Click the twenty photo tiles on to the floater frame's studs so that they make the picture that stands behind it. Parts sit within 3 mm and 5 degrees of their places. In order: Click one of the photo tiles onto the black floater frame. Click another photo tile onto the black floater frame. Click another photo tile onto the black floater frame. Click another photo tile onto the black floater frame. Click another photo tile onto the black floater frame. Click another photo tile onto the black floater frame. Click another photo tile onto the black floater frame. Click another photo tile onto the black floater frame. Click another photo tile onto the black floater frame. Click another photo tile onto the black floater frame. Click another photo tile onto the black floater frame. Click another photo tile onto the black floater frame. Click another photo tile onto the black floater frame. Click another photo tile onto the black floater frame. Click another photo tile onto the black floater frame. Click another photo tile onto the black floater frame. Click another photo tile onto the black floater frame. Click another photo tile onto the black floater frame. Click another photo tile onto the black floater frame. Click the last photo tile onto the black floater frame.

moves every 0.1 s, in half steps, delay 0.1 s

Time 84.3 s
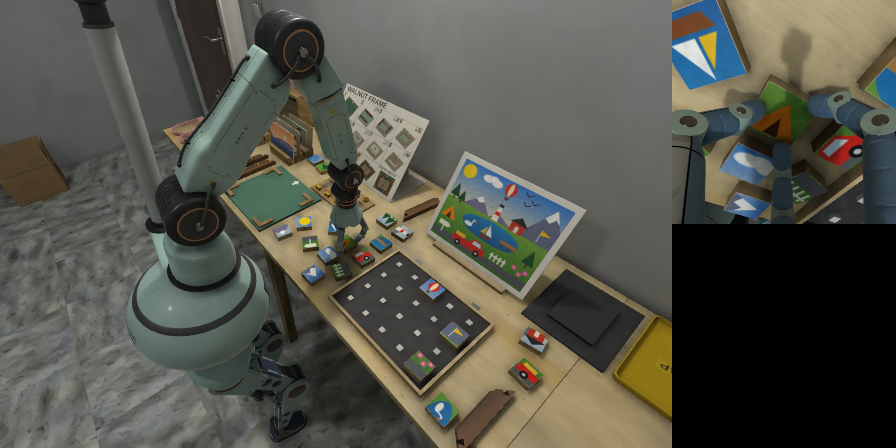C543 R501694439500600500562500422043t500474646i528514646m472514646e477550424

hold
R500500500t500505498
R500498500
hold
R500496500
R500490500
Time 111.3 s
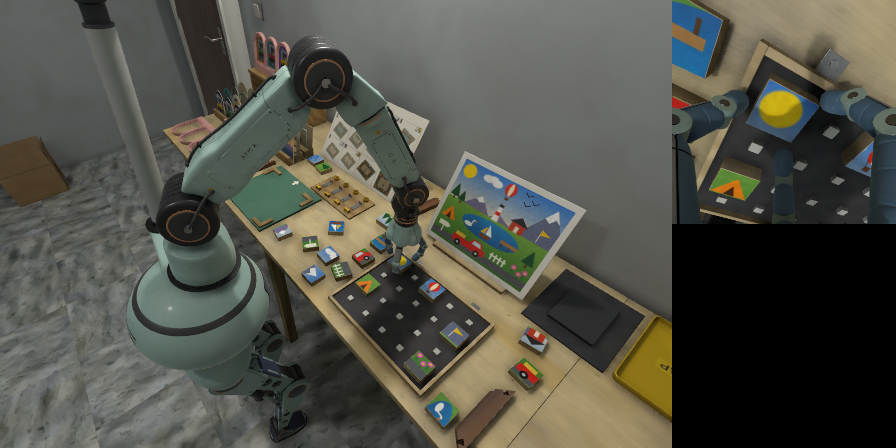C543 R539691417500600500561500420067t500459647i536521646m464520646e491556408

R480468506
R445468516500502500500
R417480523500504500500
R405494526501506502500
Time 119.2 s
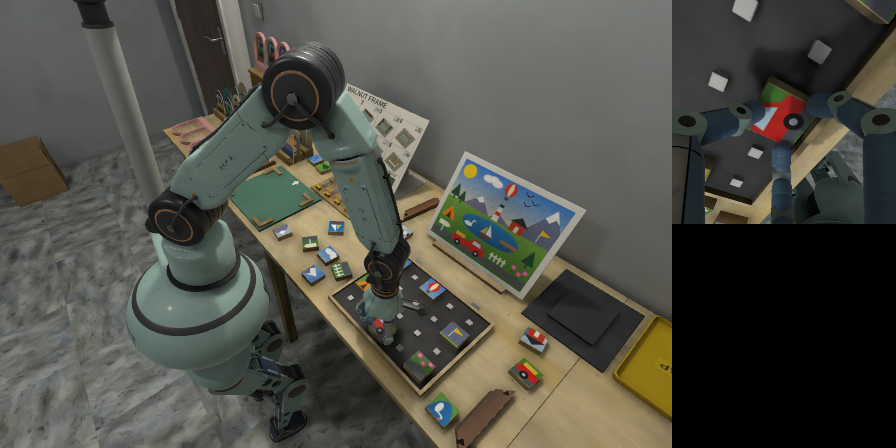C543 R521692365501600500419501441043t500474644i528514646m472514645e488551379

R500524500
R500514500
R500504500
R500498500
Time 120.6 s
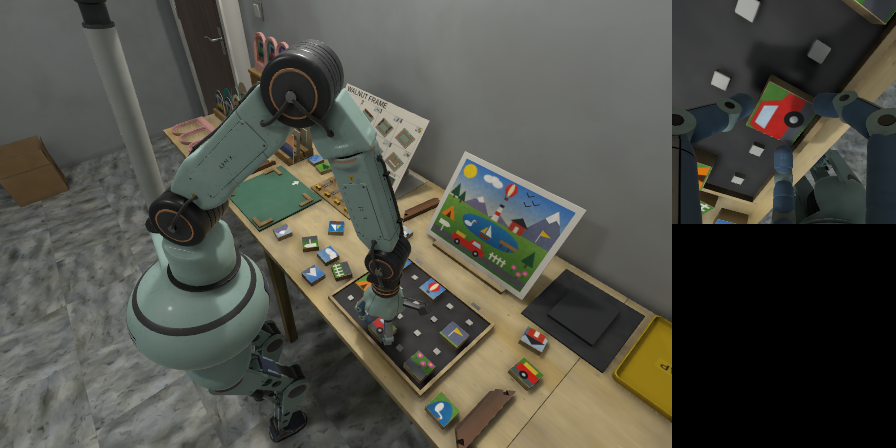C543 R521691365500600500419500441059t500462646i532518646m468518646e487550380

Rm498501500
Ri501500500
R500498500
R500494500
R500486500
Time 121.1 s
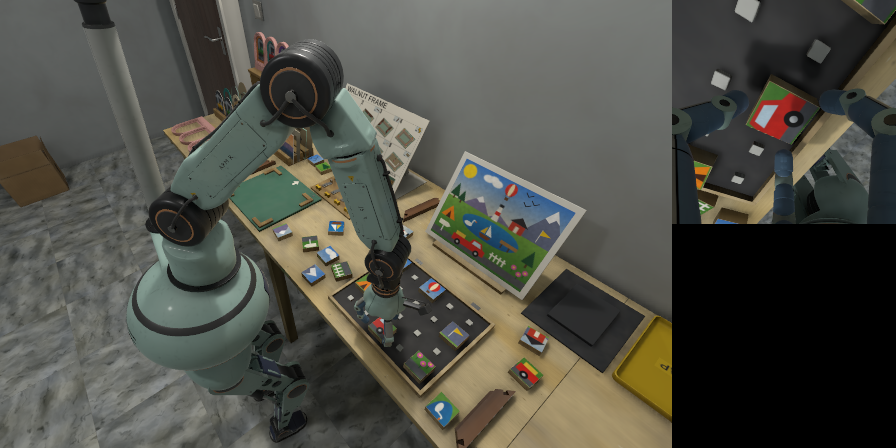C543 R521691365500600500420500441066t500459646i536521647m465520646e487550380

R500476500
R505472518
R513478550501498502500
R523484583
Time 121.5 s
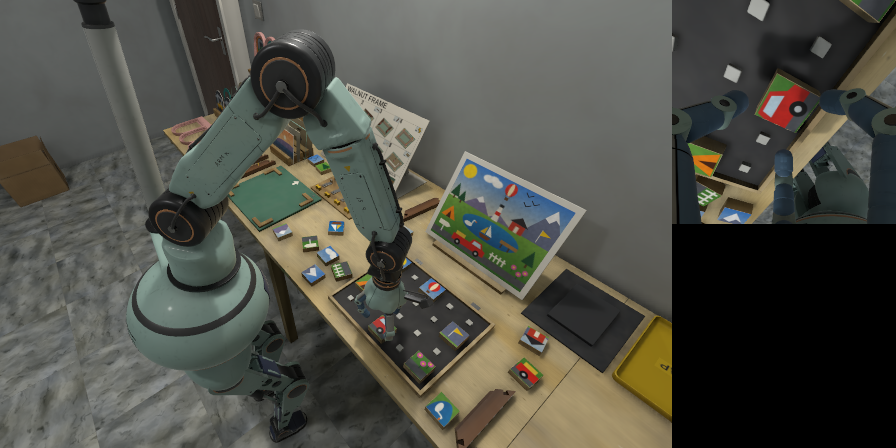C543 R521686368500600500420500441066t500459646i536521647m465520646e484547381

R529486602500496500500
R532486612500496500500
R531490615500496500500
R532494616502496499500
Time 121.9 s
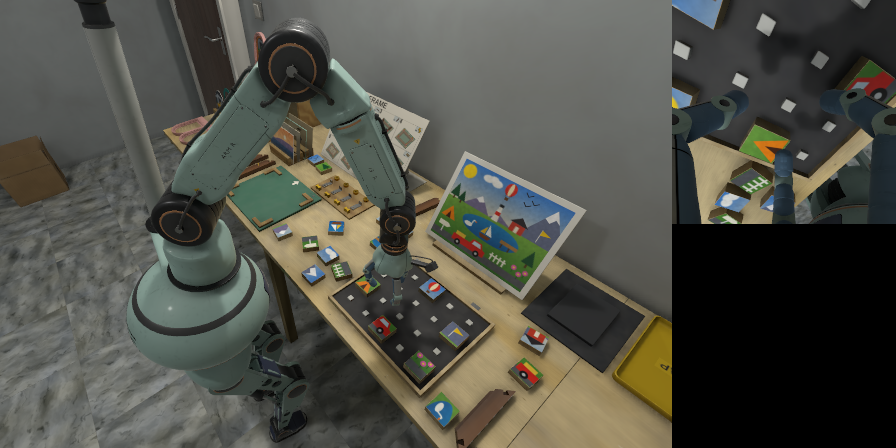C543 R528683390500600499421499438066t500459646i536521647m465520646e483546393

R531498617
R531500615503498501500
R531502615503496501500
R530504613502496499500
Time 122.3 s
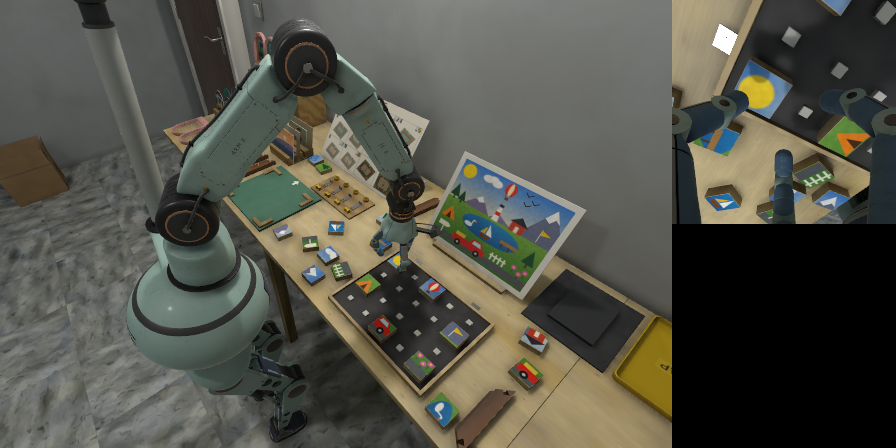C543 R535683415499600500423499437066t500459646i536521647m465520646e485549405

R531508615502496499500
R531512610
R526514595502498499500
R520512576502498499500
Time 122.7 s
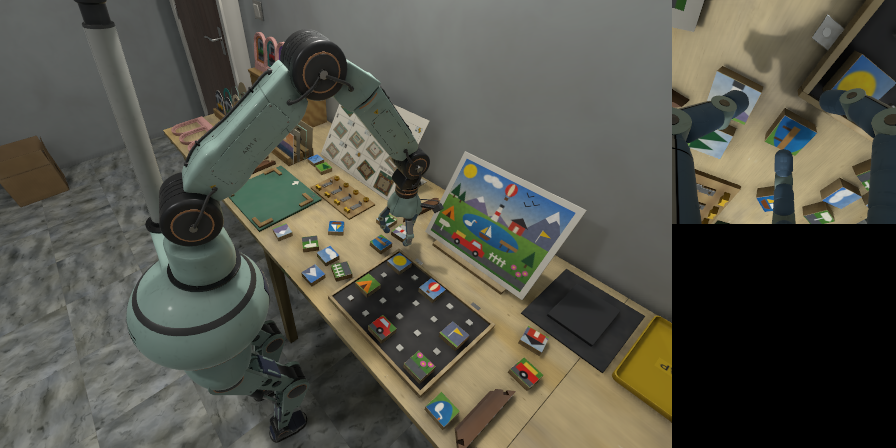C543 R542685439500600500424499435066t500459646i536521647m465520646e488556417

R516510555
R510508536500498500500
R505504518
R504502507
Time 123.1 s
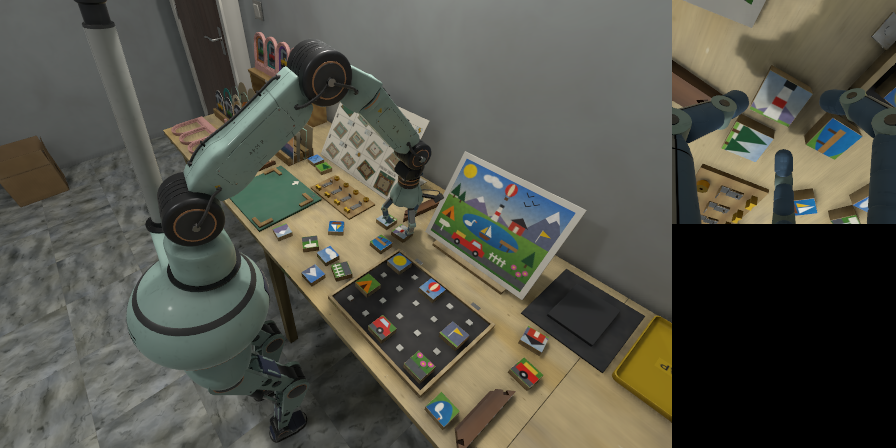C543 R545687450500600499425499433066t500459646i536521647m465520646e490562424

R501500502
hold
hold
R502514499
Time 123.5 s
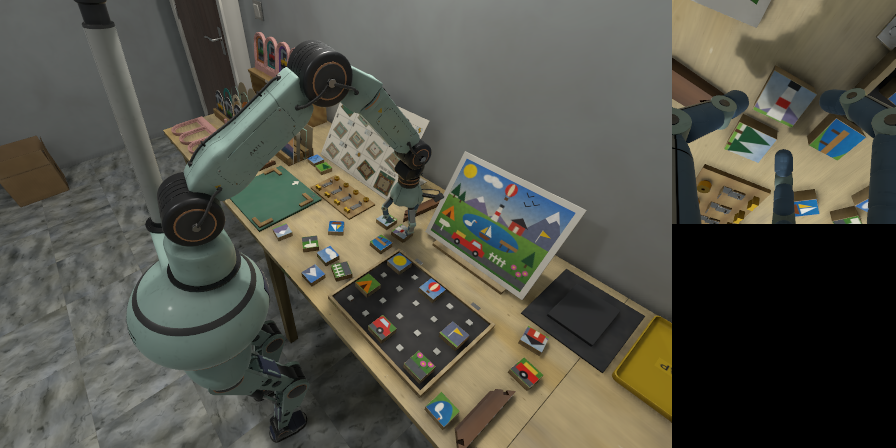C543 R545687450500600500425500433066t500459646i536521647m465520646e490563424

R502528499
R502532499
R500528500
R500518500
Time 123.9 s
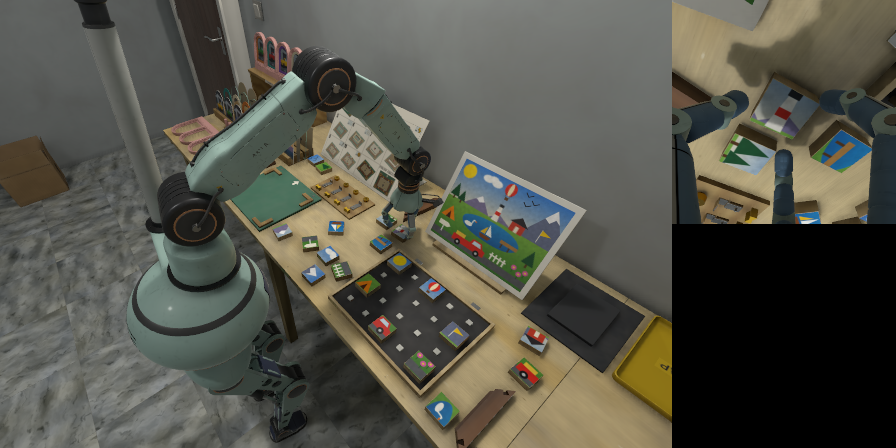C543 R546692450500600500425499433066t500459646i536521647m465520646e492566425

R500512500
hold
hold
Rt500506500i495497500m505497500
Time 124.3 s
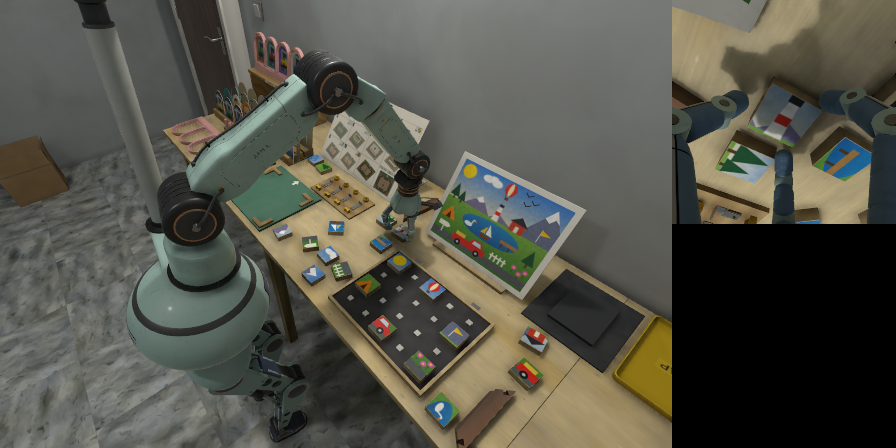C543 R546694450500600500425500433066t500459646i536521647m465520646e493568426

Rt500512500i490494500m510494500
Rt500512500i490494500m510494500
Rt500502500i498499500m501500500
Rt500504499i494497498m506497498
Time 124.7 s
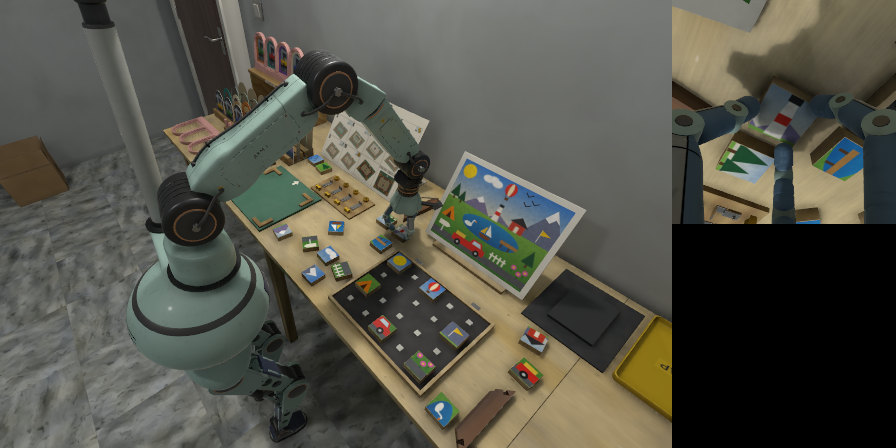C543 R546694450500600500425500433047t500470646i528516647m472516647e493568426

Rt500506498i490495497m510495497
Rt500510497i487493496m513493496
Rt500507498
hold
hold
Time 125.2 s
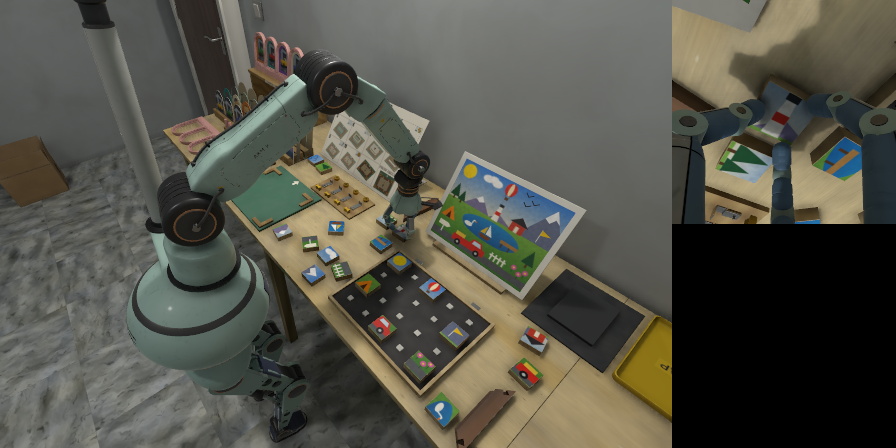C543 R546694450500600500425500433043t500474645i528514647m472514646e493568426

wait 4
R500498500
hold
R500496500
R500490500
R500482500
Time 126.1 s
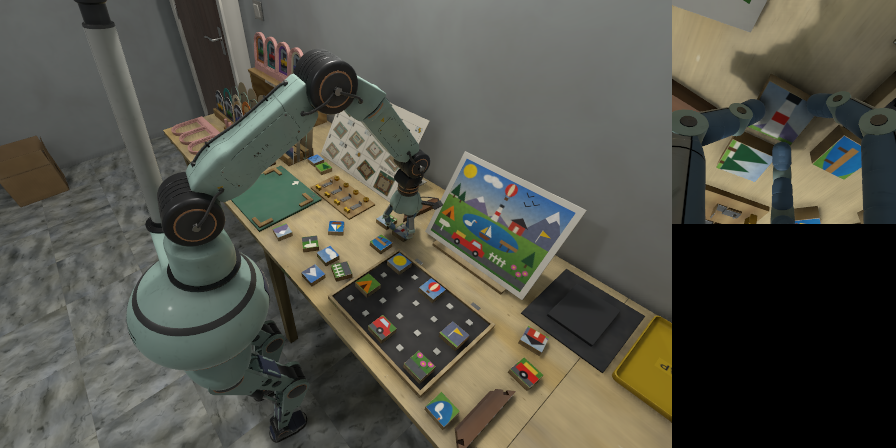C543 R546693450500600500425500433043t500474645i528514647m472514646e493567425

R500474500
R500468500
R500470500
R500480500
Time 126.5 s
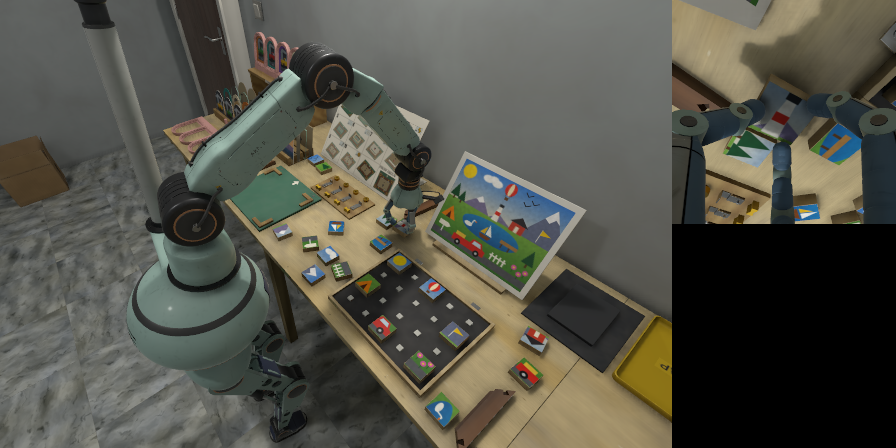C543 R546688450500600500425500433043t500474645i528514647m472514646e491564425

R500488500
R500494500
hold
hold
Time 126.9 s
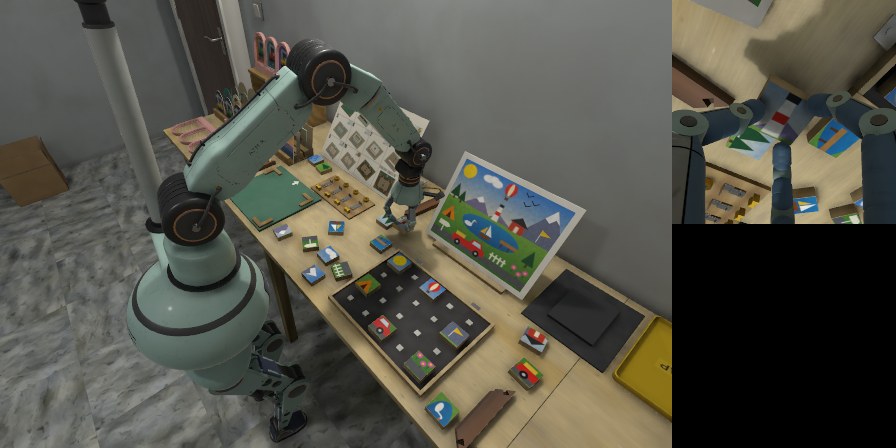C543 R546685450500600500425500433043t500474645i528514647m472514646e490562424

R501496481500488500500
R501492459500474500500
R500488432500458500500
R502486415500446500500
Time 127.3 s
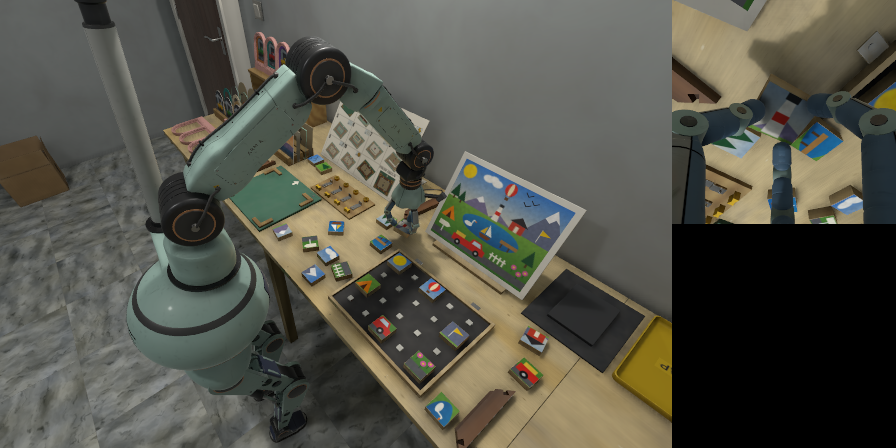C543 R546684444500600500435500424043t500474645i528514647m472514646e489561422

R503488399500436500500
R501492391500428500500
R500496385500424500500
R502498384497424499500
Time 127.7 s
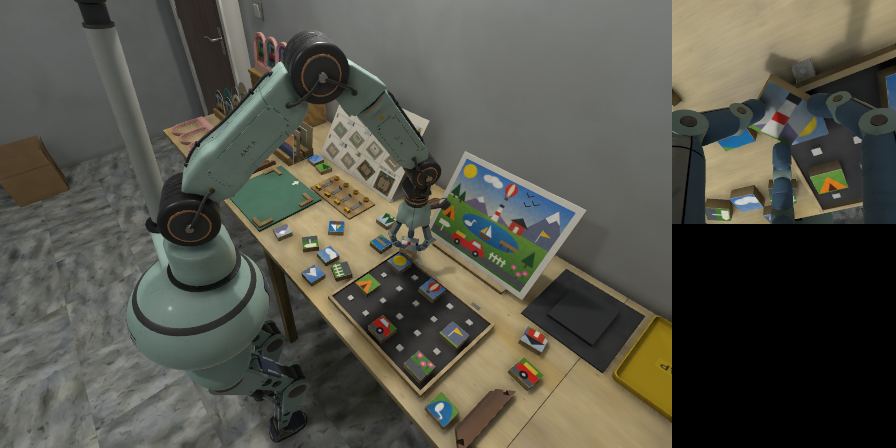C543 R546682422500600501480501402043t500474645i528514647m472514646e489555411

R501504386497426499500
R502508388498426501500
R501514400498432501500
R501518413500442500500
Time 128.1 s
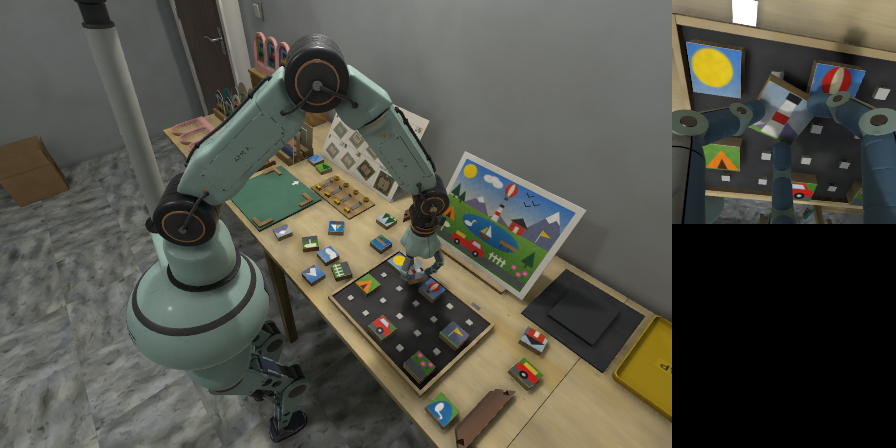C543 R546683397500600500534501406043t500474645i528514647m472514646e490554399

R501516434499456498500
R500512453497468499500
R499506473498480501500
R501504488
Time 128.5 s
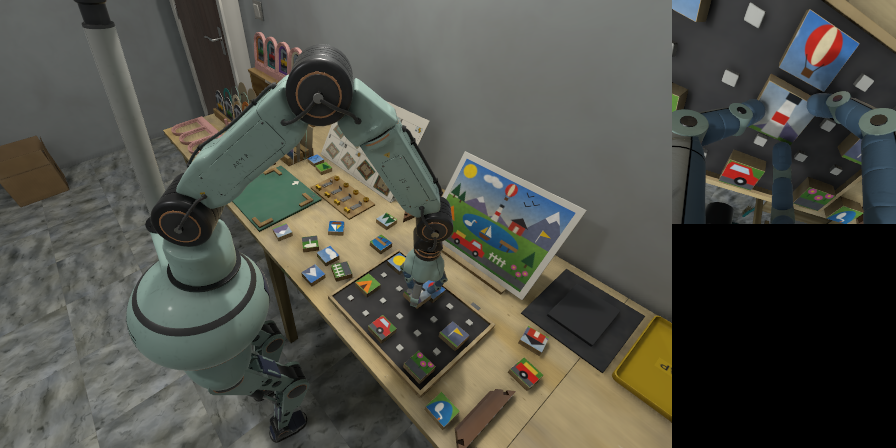C543 R546686384500600500561500420043t500474645i528514647m472514646e492555391

R501502497500498500500
hold
hold
R499508498
R497518499
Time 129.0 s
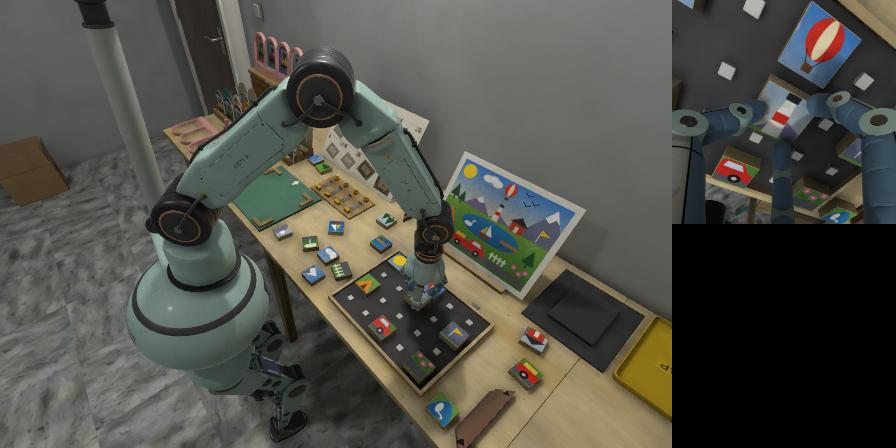C543 R546687383500600500562500422043t500474645i528514647m472514646e493556390

R498518501
R501512502
R500510500
R500514500
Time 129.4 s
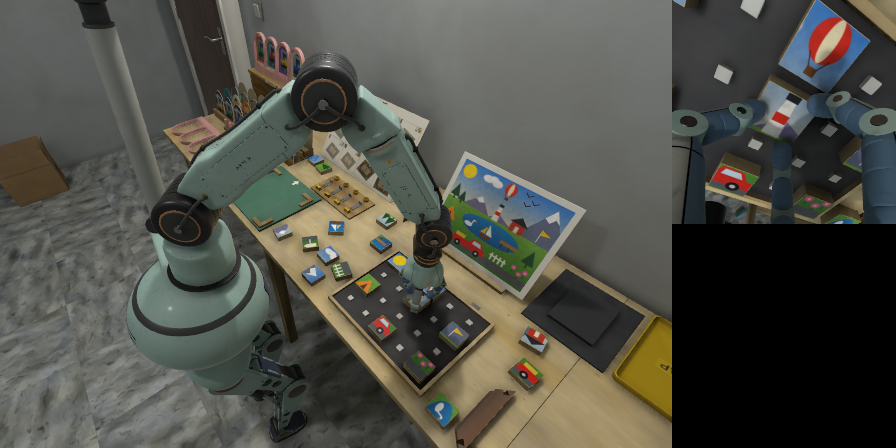C543 R545690383500600500562500422043t500474645i528514647m472514646e494558390

R500516500
R500520500
R500522500
R499524498
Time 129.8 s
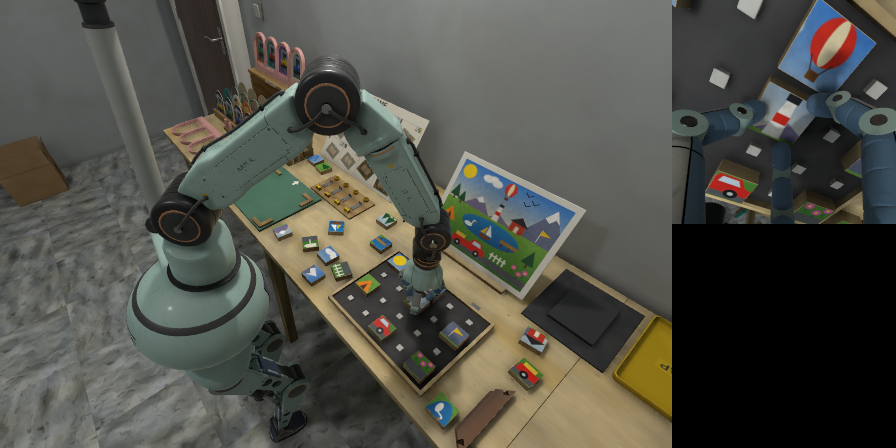C543 R545692383500600500562500422043t500474645i528513646m472513646e496559390

R499526498
hold
R500514500
R500504500
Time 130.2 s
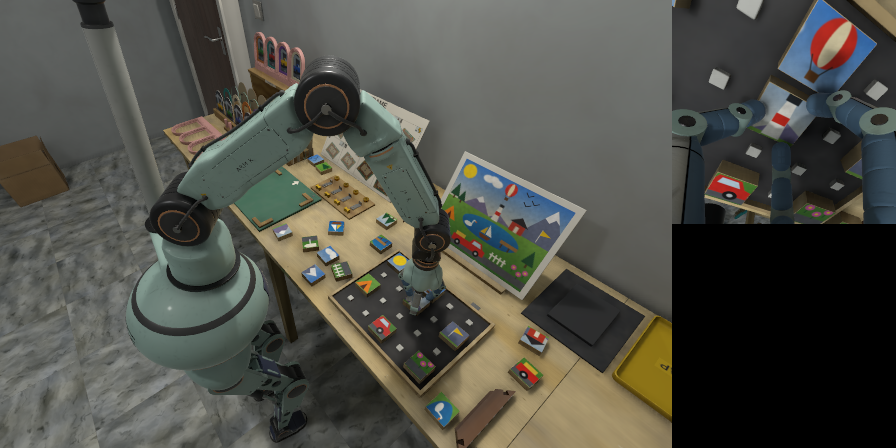C543 R545692383500600501562500422043t500474645i528513646m472513646e496559390

R499500498
R499496498
R500494500
hold
hold
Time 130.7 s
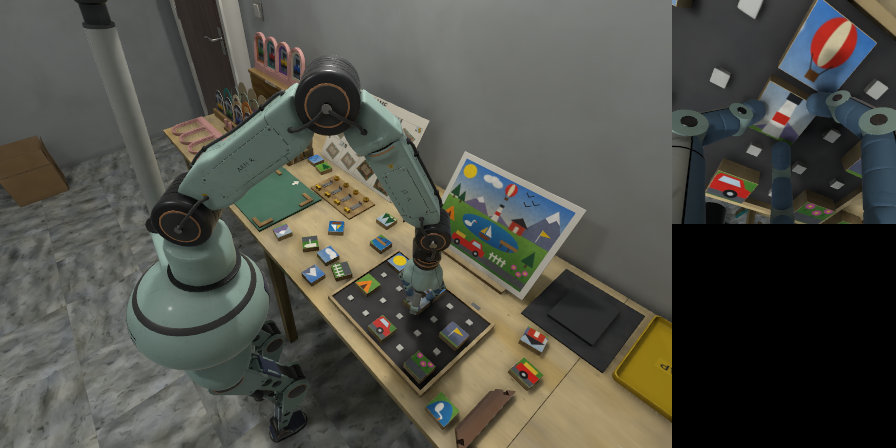C543 R545692383500600501562501422042t500474645i528513647m472513646e495559390

Rt500503499i489497496m511497497
Rt500496500i496501498m503501498
Rt500488501i504506500m495506500
Rt500485501i507507500m492508500
R499498498i508507500m492508500
Rm495504500
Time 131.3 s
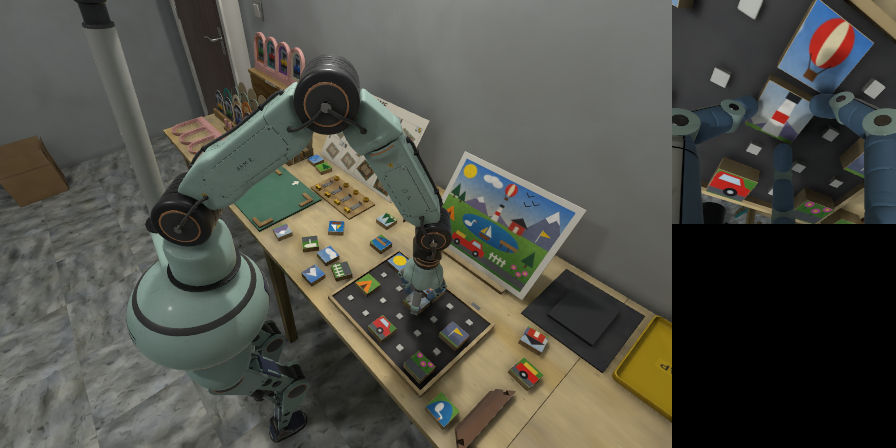C543 R546691383500600500562500422054t500464646i530517646m469517646e495559390

Ri502502500m498501500
hold
R500500500
R500496500
R500486500
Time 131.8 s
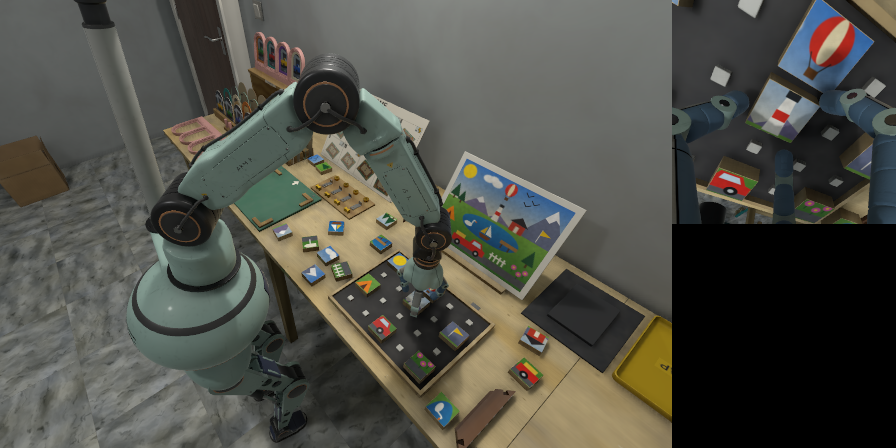C543 R545691383500600500562500422066t500459646i535521646m464521646e495559390

R500476500
R492474520500490500500
R478482552500472500500
R464488585500456500500
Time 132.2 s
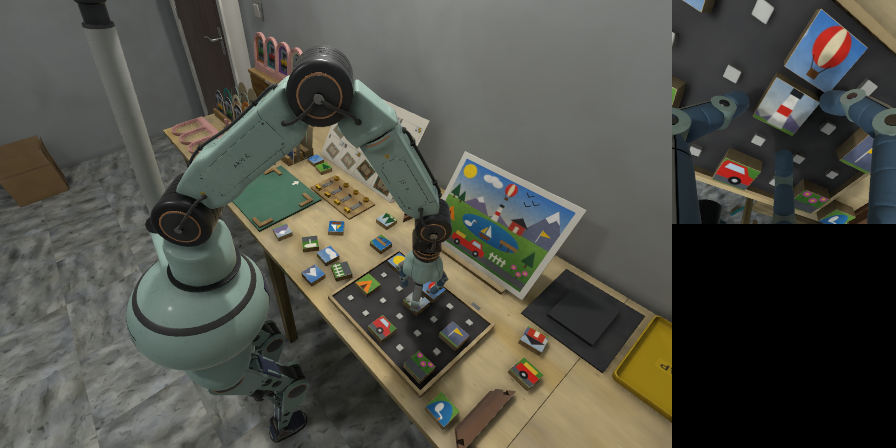C543 R544686386500600500567500426066t500459646i535521646m464521646e492556391

R457490607500444500500
R453490616500438500500
R451488621500436500500
R450486619500438500500
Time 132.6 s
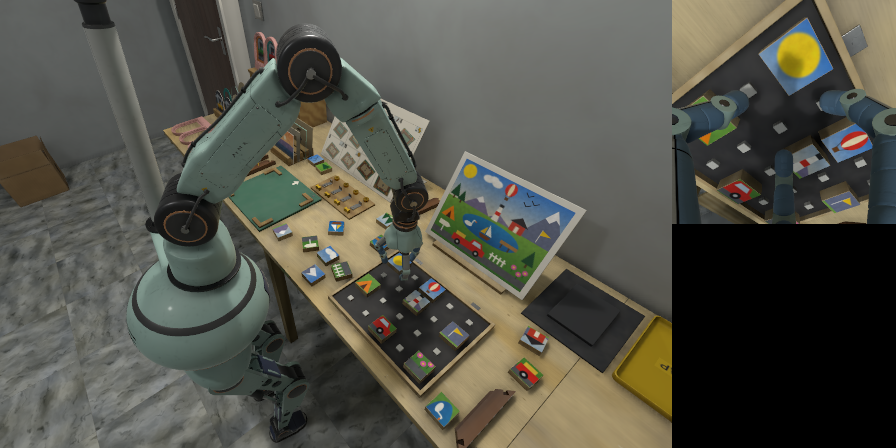C543 R535684410500600500592500460066t500459646i535521646m464521646e487551403

R450488619501438502500
R450488619501436502500
R452488618501438502500
R451488621503436501500
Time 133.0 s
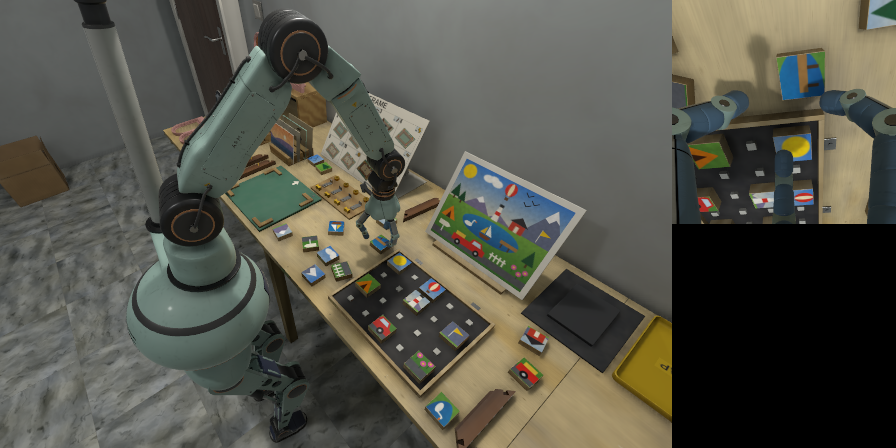C543 R524681435500600499600500507066t500459646i535521646m464521646e480548415

R451488621503436501500
R450490619500436500500
R451492617500438500500
R448494620501438502500
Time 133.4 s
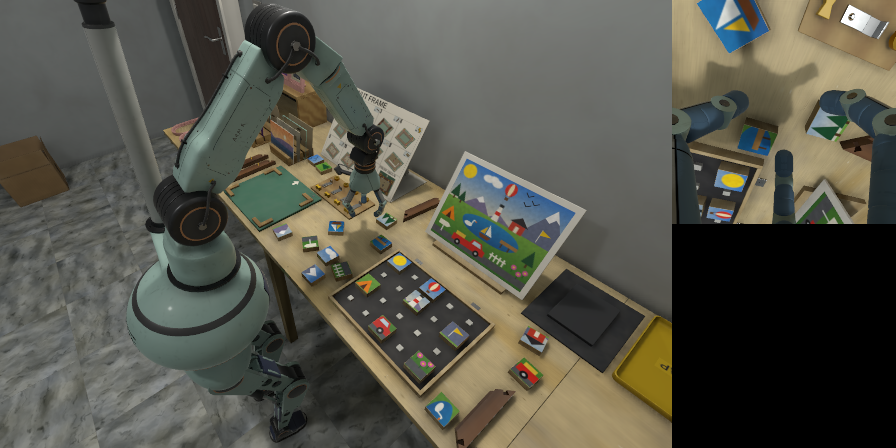C543 R514679462500600499585500553066t500459646i535521646m464521646e473548427

R450496619501438502500
R452496618503436501500
R452496618503438501500
R450496619502438499500
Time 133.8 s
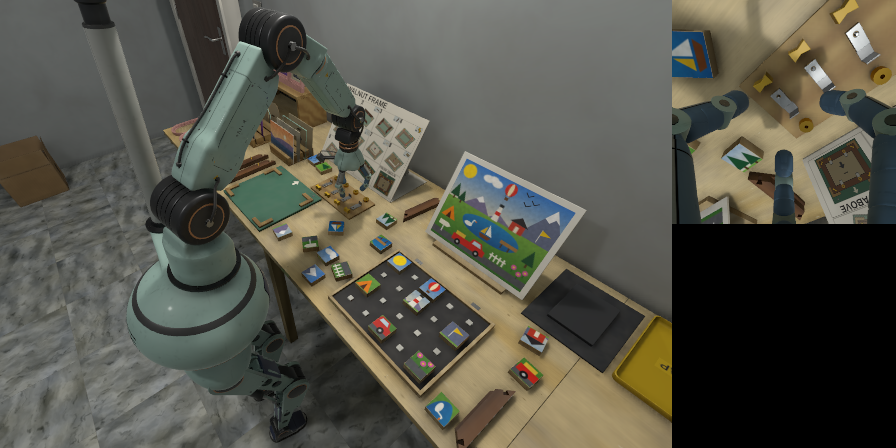C543 R504678488500600500551500586066t500459646i535521646m464521646e468552439

R449498618500438500500
R450498619501436502500
R450498619503436501500
R450498619502436499500
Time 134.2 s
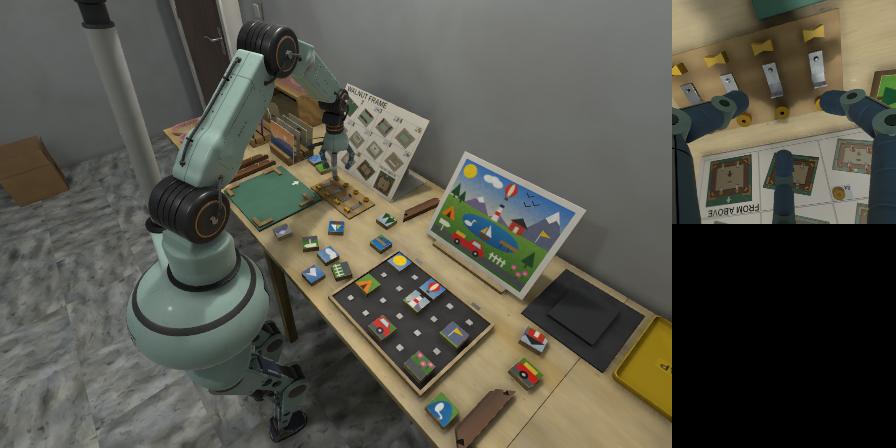C543 R493677514500600499505501600066t500459646i535521646m464521646e462560452

R451500617502438499500
R453508608503442501500
R460520591501450502500
R474532566502464499500
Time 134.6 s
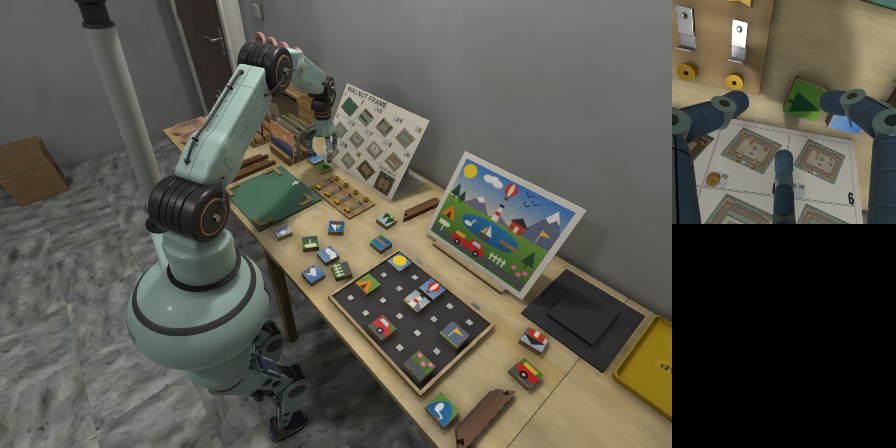C543 R483678539500600500461500592066t500459646i535521646m464521646e457573465

R489542531502484499500
R499536507
R502522499
R502510499
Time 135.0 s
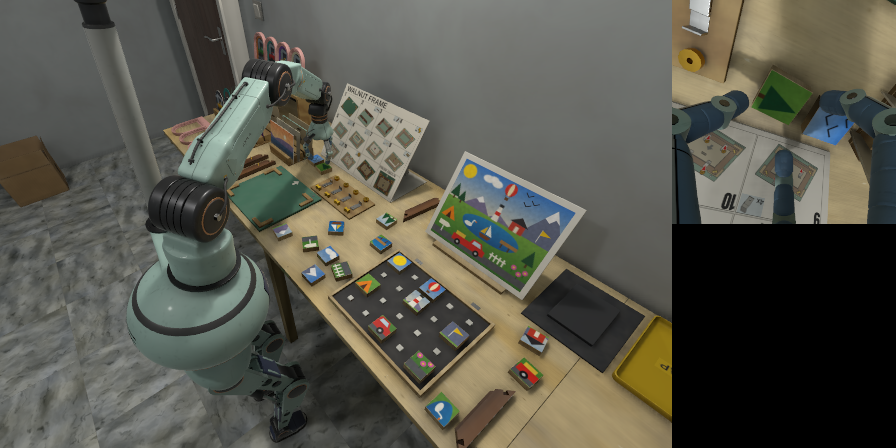C543 R481686545500600500450500587066t500459646i535521646m464521646e455585472

hold
R500500500
hold
hold
R502516499
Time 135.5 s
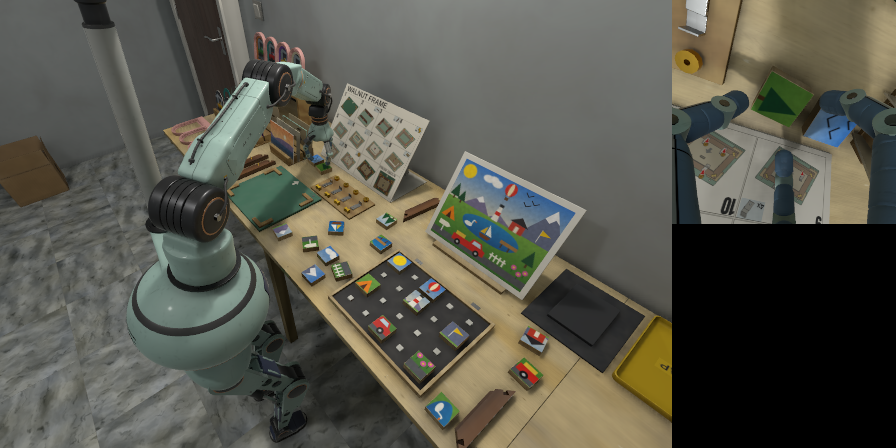C543 R481686545500600500451500587066t500459646i535521646m464521646e455585472

R503532496500502500500
R504534498
R502526499
R500518500
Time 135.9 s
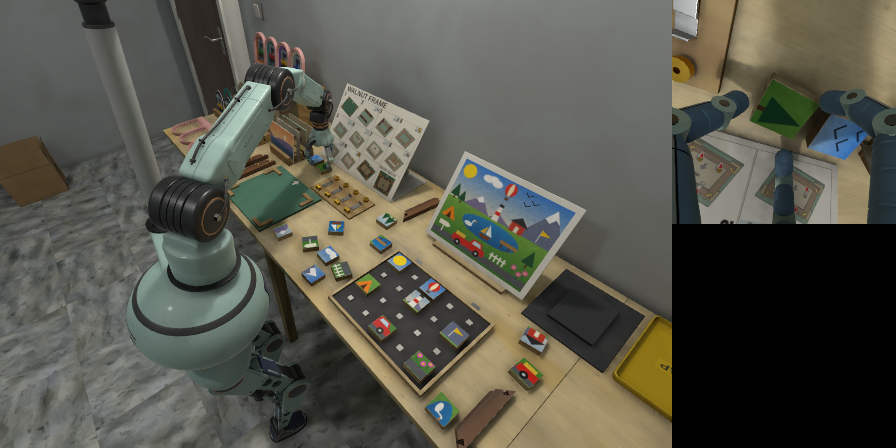C543 R481692545500600500451500587066t500459646i535521646m464521646e456588472

R500512500
hold
hold
R500500500t500505500i495497500m505497500
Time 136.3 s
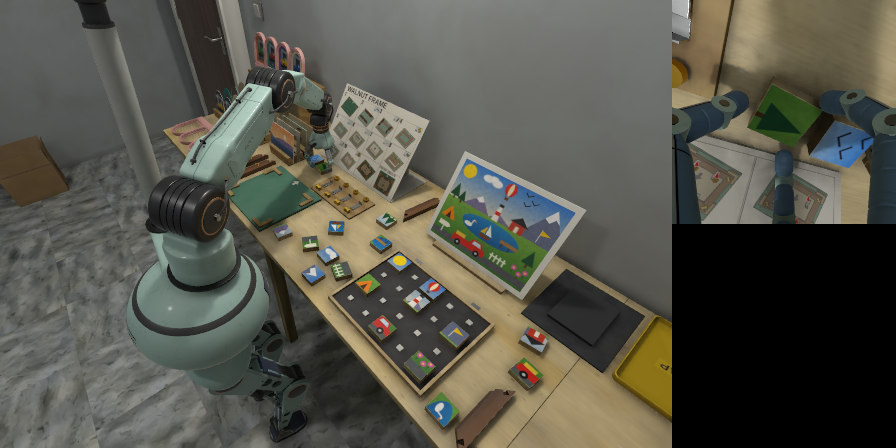C543 R481694545500600500451500587066t500459646i535521646m464521646e456590473

Rt500511500i490494500m510494500
Rt500511500i490494500m510494500
Rt500505500i497498500m504498500
Rt500503500i495497499m505497499
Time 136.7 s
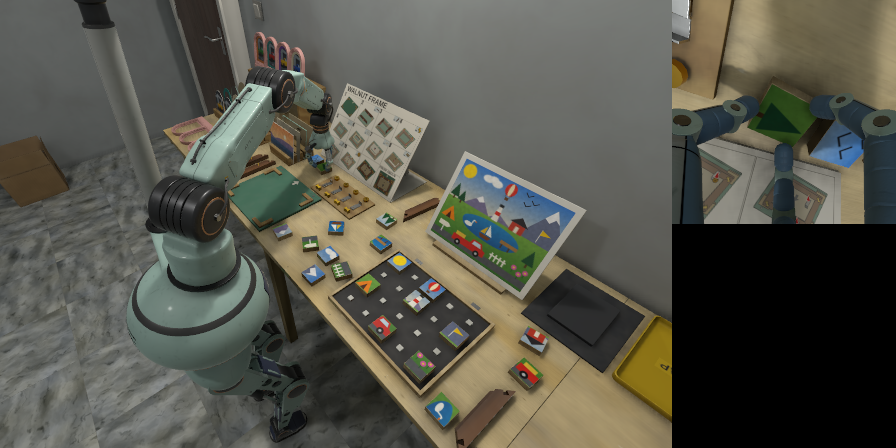C543 R481694545500600500451500587048t500469646i528516647m472516647e456590473

Rt500505498i491495497m509495497
Rt500507498i489494496m511494496
hold
Rt500503499i489496496
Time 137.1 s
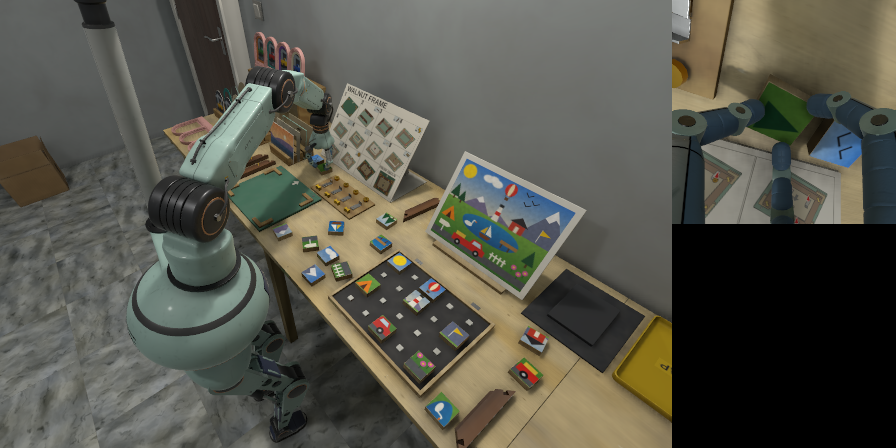C543 R481694545500600500451500587043t500473645i528514646m472513646e456590473

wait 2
R500498500
hold
R500498500
R500496500
R500490500
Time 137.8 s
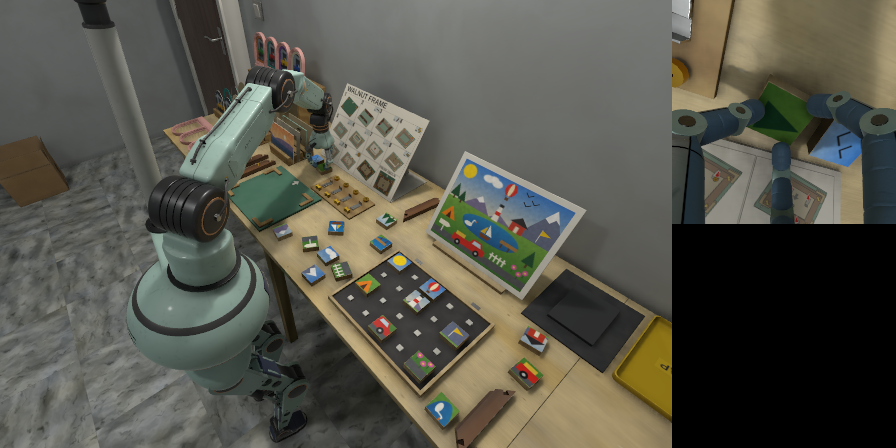C543 R481694545500600500451500587043t500473645i528514646m472513646e456589473

R500482500
R500474500
R500468500
R500470500
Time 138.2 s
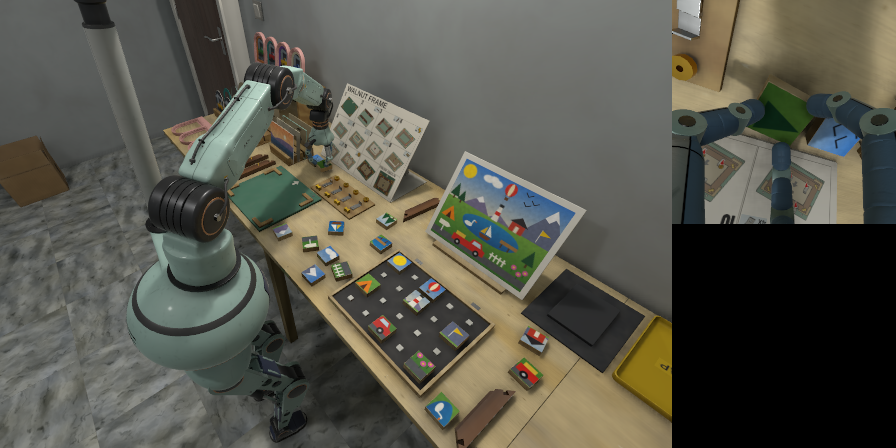C543 R481689545500600500451500587043t500473645i528514646m472513646e456587472

R500480500
R500488500
R500494500
hold
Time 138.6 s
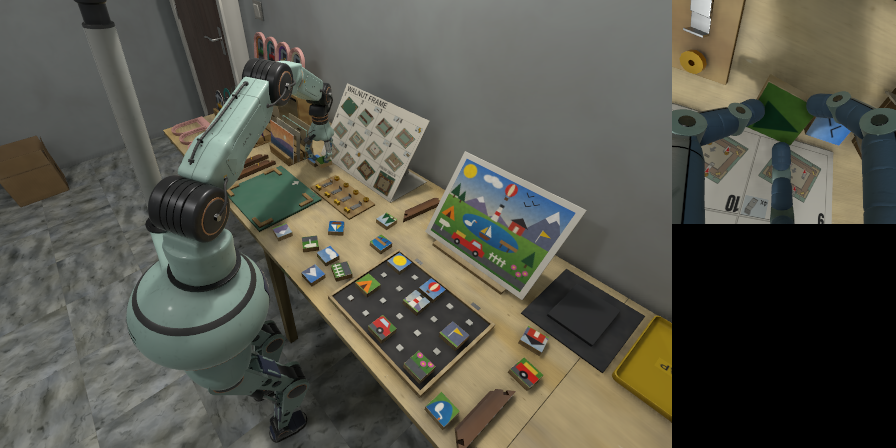C543 R481685544500600500451500587043t500473645i528514646m472513646e455584471

hold
hold
R500478500
R503458494
R514454463500508500500
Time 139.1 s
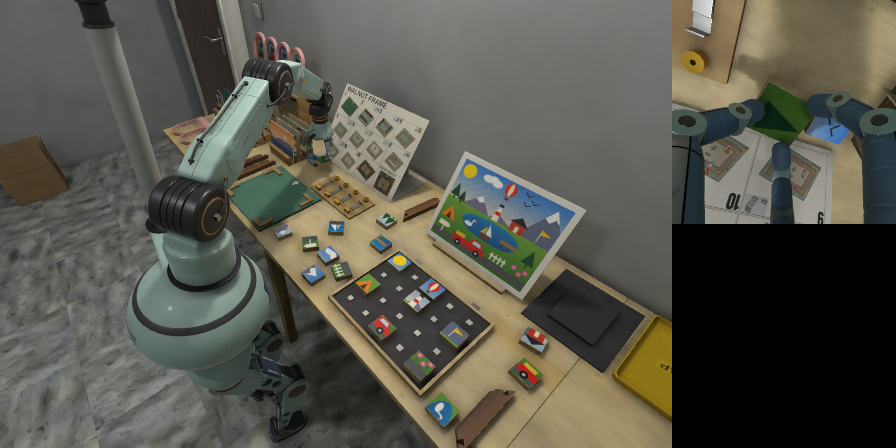C543 R481684545500600500451500587043t500473645i528514646m472513646e455583471

R526464430500516500500
R537478403500520500500
R543492389500524500500
R546500383498524501500
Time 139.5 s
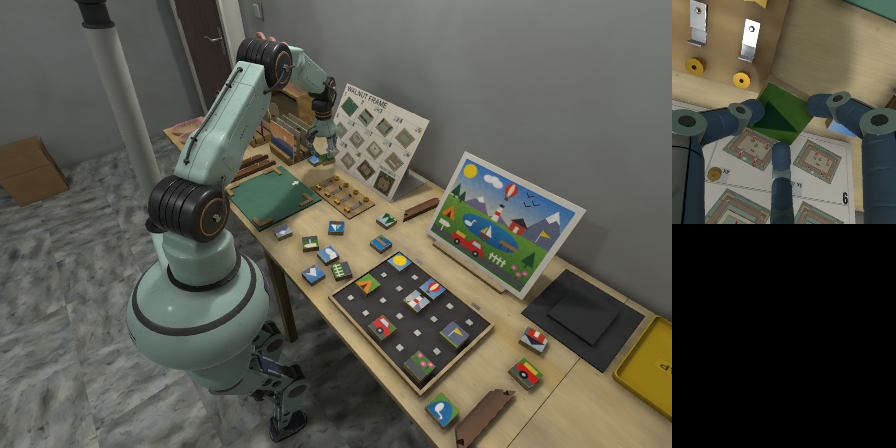C543 R486676531500600501460499592043t500473645i528514646m472513646e458569462

R547502380498524501500
R545502384498524501500
R545502381498526501500
R545502381497526499500
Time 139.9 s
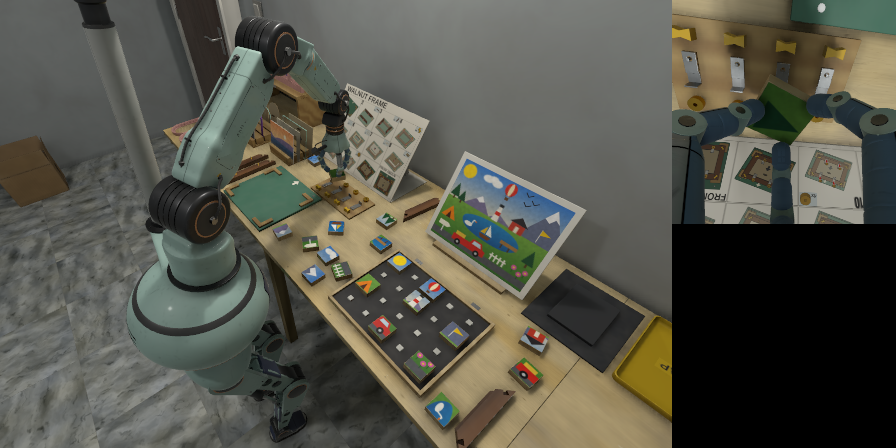C543 R496676505500600501478499597043t500473645i528514646m472513646e463556449

R545502381497526499500
R545502384500524500500
R546504383500524500500
R546504383497526499500
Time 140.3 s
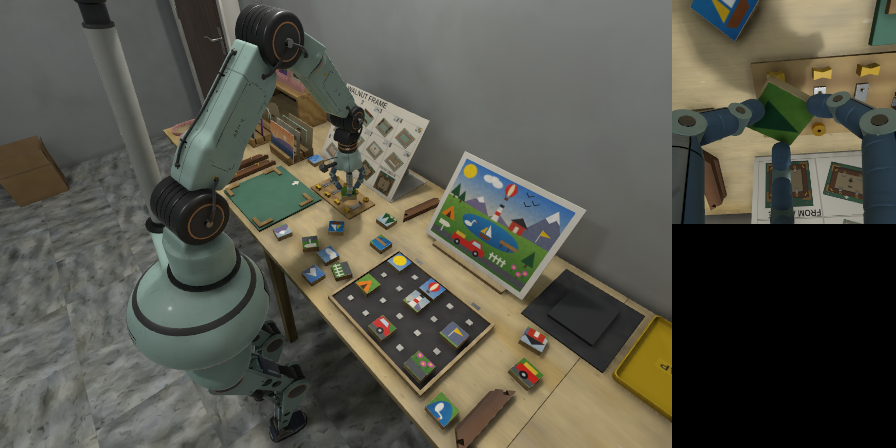C543 R505677479500600501497499600043t500473645i528514646m472513646e467549436

R546502383497526499500
R546504383497524499500
R545506381498524501500
R545506384500526500500
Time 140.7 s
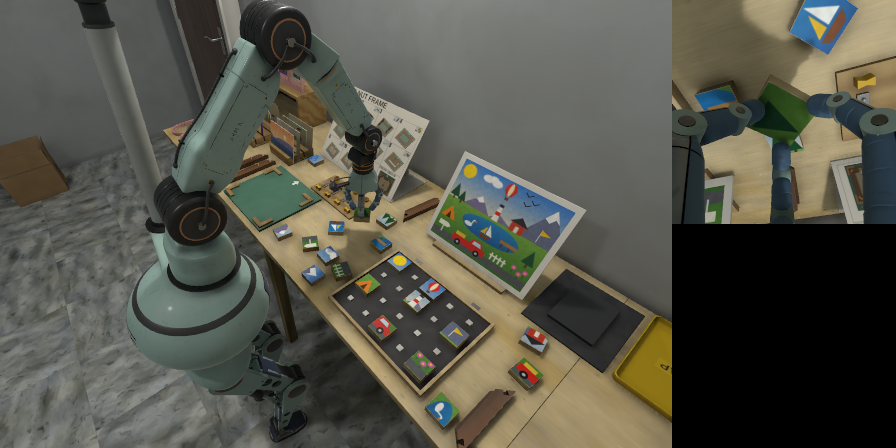C543 R515678453500600500516500599043t500473645i528514646m472513646e472545424

R546508383499526498500
R545510381497524499500
R544512382497524499500
R546512383497526499500
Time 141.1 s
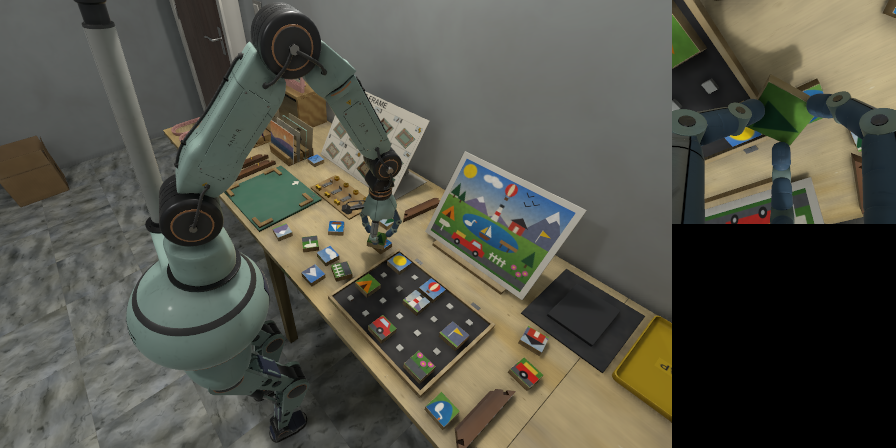C543 R524679427500600501535499594043t500473645i528514646m472513646e478545412

R546510383498526501500
R546512383500524500500
R545512381499524498500
R544510382497524499500
